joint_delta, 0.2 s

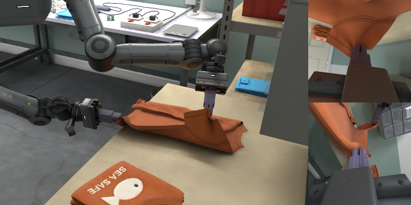R joints 42 -9 -121 65 56 -19 -30, 389 295 781, 63 78 3, 10 -11 99, 3. L joints 54 -2 76 82 2 -106 82, 582 516 872, 66 -43 -61, 55 84 0, 2. Torso joints 340. Base. Camera 1323 11 1366, -81 36 -47, 39 92 4

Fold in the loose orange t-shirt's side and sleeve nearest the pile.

R509495486496505498441502 L520489559521505509470498 B500500500
